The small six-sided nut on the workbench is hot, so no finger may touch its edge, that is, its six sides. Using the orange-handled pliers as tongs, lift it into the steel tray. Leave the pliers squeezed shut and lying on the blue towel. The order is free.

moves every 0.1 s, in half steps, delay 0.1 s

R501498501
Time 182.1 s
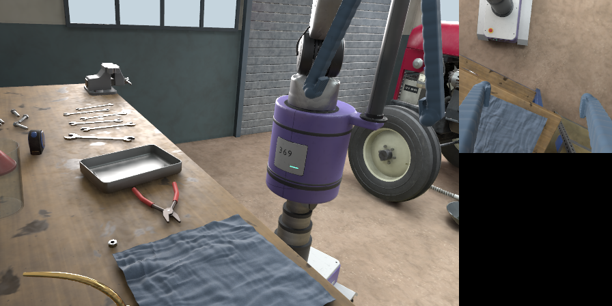C522 R569540414500600500578500437190e576404518

R501502501
R501512501e500514500
R501524501e500530500
R501538501e500540500
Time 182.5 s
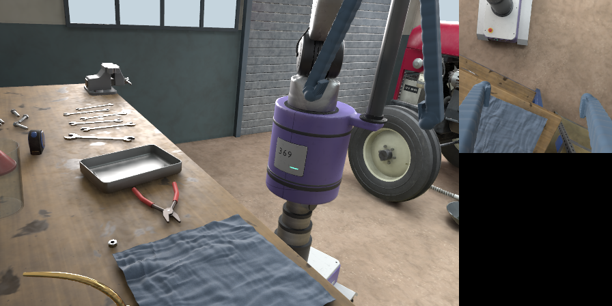C522 R569543414500600500578500437190e576405518

R500546500e499542499
R499548501e499542499
R500542500e500542500
R501536501e501542501
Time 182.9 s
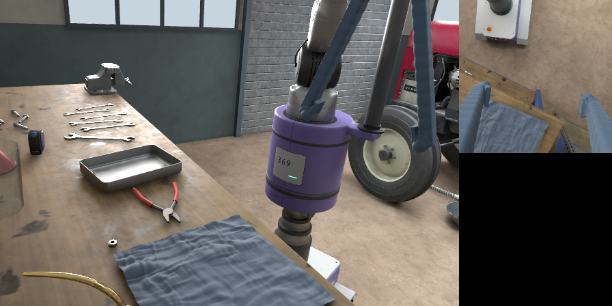C522 R569553414500600500578500437190e576414517

R501538501e500542500
R501540501e500542500
R500540500e500542500
R501538501e500542500
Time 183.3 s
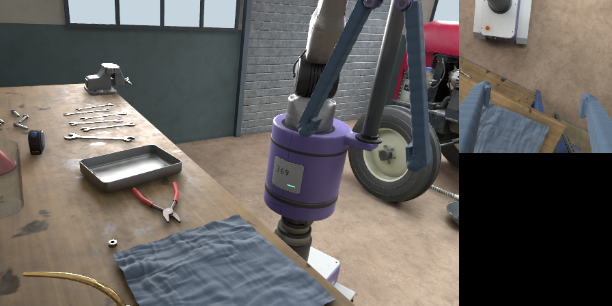C522 R569562414500600500578500437190e576423517

R501536501e500542500
R500536500e500542500
R500534500e500542503
R501524501e500538503
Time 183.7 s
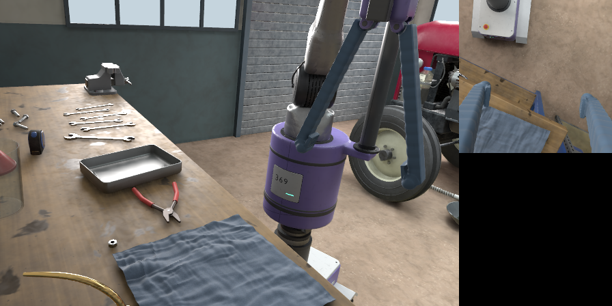C522 R569571414500600500578500437190e576432517

R501508501
hold
hold
hold
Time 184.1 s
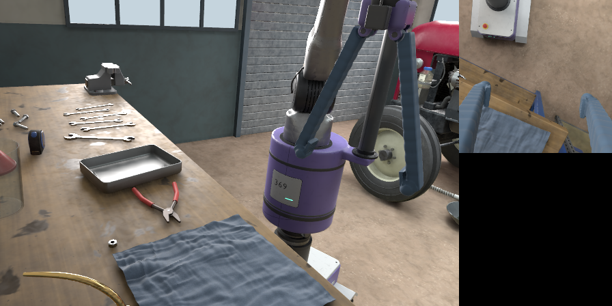C522 R569573414500600500578500437190e576437518

hold
R459506523500494500488
R417514544500488500476
R397516552500484500500
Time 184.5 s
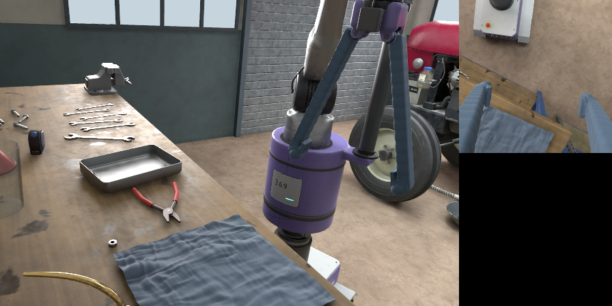C522 R564575417500600500580500440177e575437519

R402518548500484500487
R402520548500484503500
R399518551501484504486
R403518549501482504500
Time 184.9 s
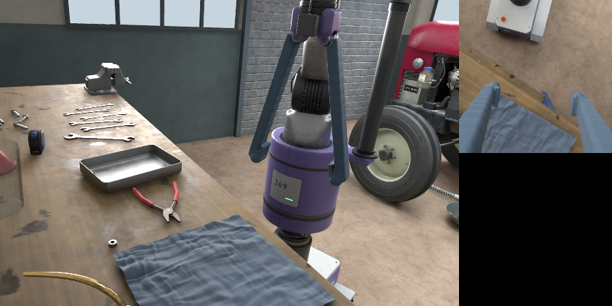C522 R541579427502600499587498450148e568435525

R403522549501482504484
R400522552501480504500
R403522549501480504481
R405524548501480504500
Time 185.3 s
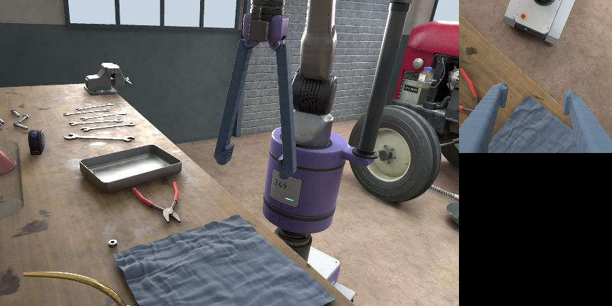C522 R520584438502600499593497463117e561435528

R402526548503478506476
R403526549503474506500
R405530548501472504467
R406534547501470504500
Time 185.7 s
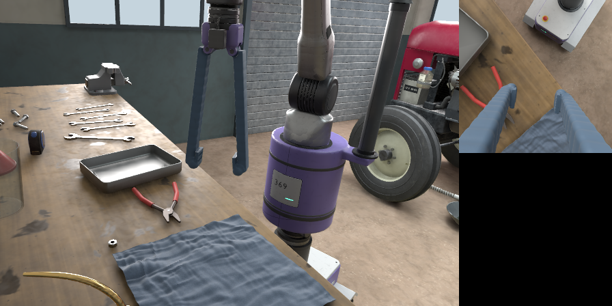C522 R499590448502600499598498480078e552436529

R409538547501466504467
R422538540501462504500
R434540533501462504500
R457540522503462506500
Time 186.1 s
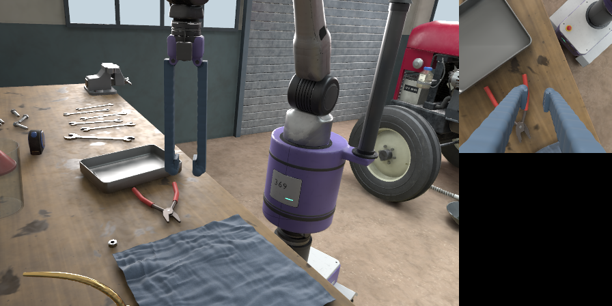C522 R480598456502600499600498506034e541439528

R474536514501464504500
R489520505501476504500
hold
R501498501
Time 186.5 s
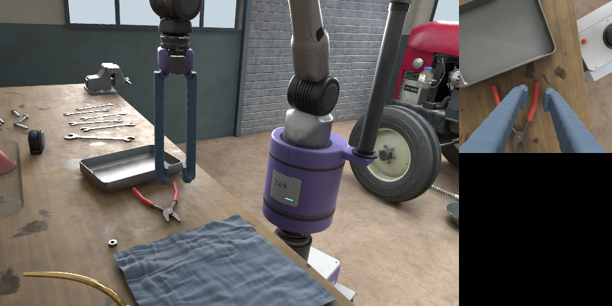C522 R475605459501600500596499527034e536441526

hold
hold
hold
R501494501
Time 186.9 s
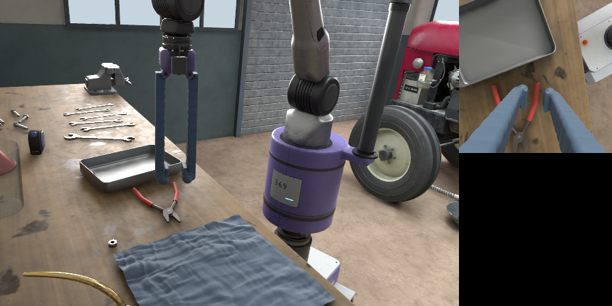C522 R475605459500600500596500527034e537441526

R504494501
hold
R501496501
hold
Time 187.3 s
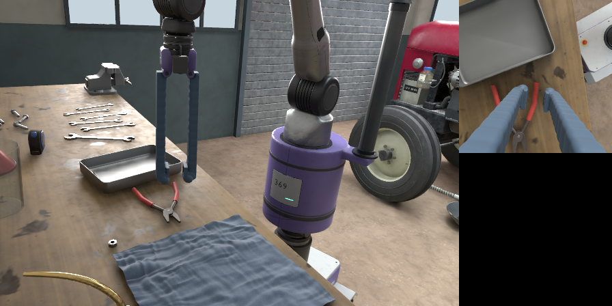C522 R476605459500600500596500527034e537441526

hold
R501498499
R503500494
R504502493500498500500
R503504494
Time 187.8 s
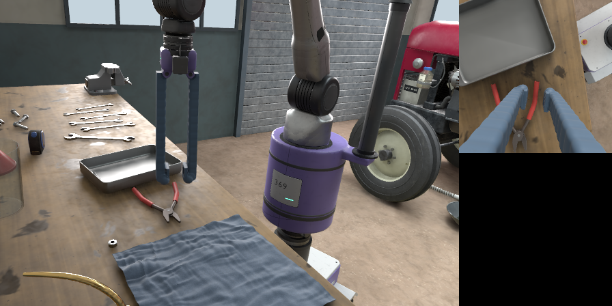C522 R476605458500600500596500527034e537441526

R501506499
R501508501
R501510501
R501510501
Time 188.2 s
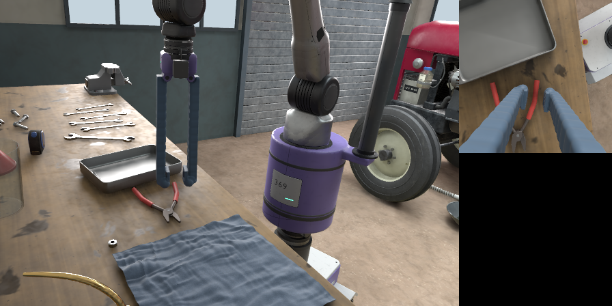C522 R476607458500600501596500527034e537442525

R500508500
R500508500
R501508501
R501508501
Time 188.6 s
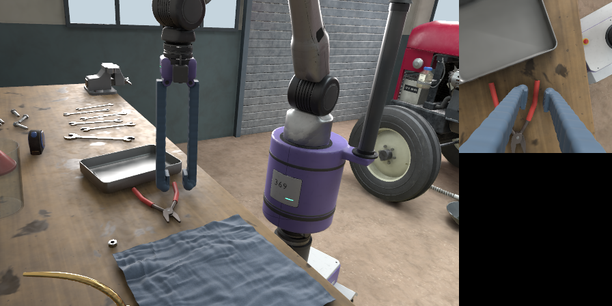C522 R476610457500600501596500527034e536443523

R501508501
R501508501
R500508500
R500508500
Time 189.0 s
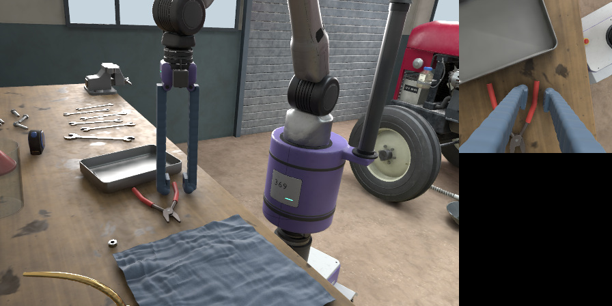C522 R476612458500600501596500527034e535443523

R501498501
hold
hold
hold
hold
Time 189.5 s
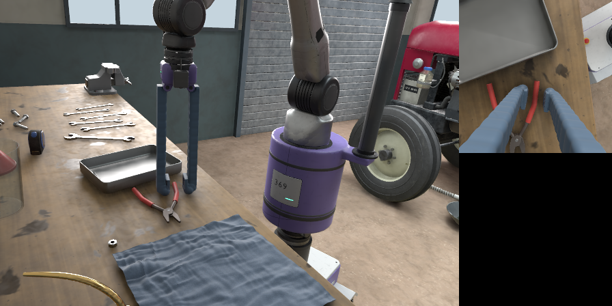C522 R476612458500600500596500527034e535443523

hold
R501498501500500500475
R507498502500502500500
R532500505500512500500
R564498508500524500500
R580498514500532500500
